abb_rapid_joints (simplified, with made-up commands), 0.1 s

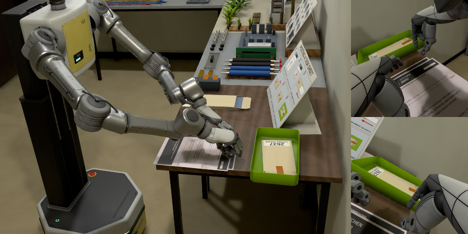R joints 56 44 -77 72 18 -27 83, 830 -219 57, 26 17 -95, 96 5 27, 12, tips 15 31 134, 16 70 135, 7 47 80, -11 44 71. L joints 47 8 -53 74 22 -58 64, 709 -119 34, -6 -34 -94, -99 14 1, 104, tips 6 39 115, 25 -143 111, 7 -143 112, -12 -143 109. Torso joints 712. Base. Camera 1086 -1551 1000, -29 82 -49, 95 30 -7
T_ROB_R: MoveAbsJ [55.7,44.2,-77.5,72.3,17.8,-27.2,83.2], v10, fine, tool0;
T_ROB_R: g_MoveTo 12.1;
T_ROB_R: Set_thumb [15.3,30.6,134.1];
T_ROB_R: Set_index [16.1,70.4,135.3];
T_ROB_R: Set_middle [7.1,47.3,79.9];
T_ROB_R: Set_ring [-10.9,43.6,71.3];
T_ROB_L: MoveAbsJ [47.3,7.6,-52.8,73.5,21.6,-57.9,63.9], v10, fine, tool0;
T_ROB_L: g_MoveTo 103.7;
T_ROB_L: Set_thumb [5.7,38.8,115.4];
T_ROB_L: Set_index [24.9,-142.6,111.5];
T_ROB_L: Set_middle [6.8,-142.8,112.1];
T_ROB_L: Set_ring [-11.8,-142.9,108.5];
Set_torso [711.6];
Set_base [0.0,0.0,0.0];

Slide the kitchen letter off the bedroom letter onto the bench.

T_ROB_R: MoveAbsJ [55.2,43.1,-77.2,70.9,17.2,-26.8,83.2], v60, fine, tool0;
T_ROB_R: g_MoveTo 12.2;
T_ROB_R: Set_thumb [15.1,30.5,134.1];
T_ROB_R: Set_index [15.7,70.8,135.3];
T_ROB_R: Set_middle [6.9,47.5,79.9];
T_ROB_R: Set_ring [-11.0,43.7,70.5];
T_ROB_L: MoveAbsJ [46.9,7.6,-53.0,72.4,21.6,-56.6,63.5], v50, fine, tool0;
T_ROB_L: Set_thumb [5.2,39.6,114.7];
T_ROB_L: Set_index [24.8,-142.5,111.2];
T_ROB_L: Set_middle [6.8,-142.9,112.0];
T_ROB_L: Set_ring [-11.7,-143.0,108.3];
Set_base [0.1,0.0,0.0];
